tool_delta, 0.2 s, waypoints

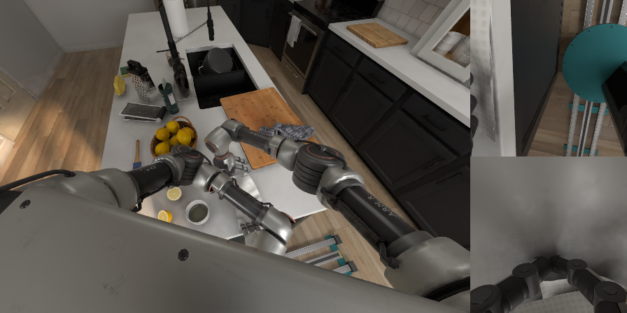R -31 705 384, 13 99 -1, 95 -13 27, 0, tips 0 -6 144, 23 91 138, 0 7 147, -23 91 138. L 68 721 86, -5 98 18, 24 19 -95, 126, tips 0 76 145, 23 -74 147, 0 -73 147, -23 -74 147. Base. Head 15 56. Camera 723, 0 83 56, 100 0 0

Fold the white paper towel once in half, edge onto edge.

R505499502501500500500t500502499i500500499m500493498r500500500 L500501502498500500500t500500500i500505503m500505502r500506502 B500500500
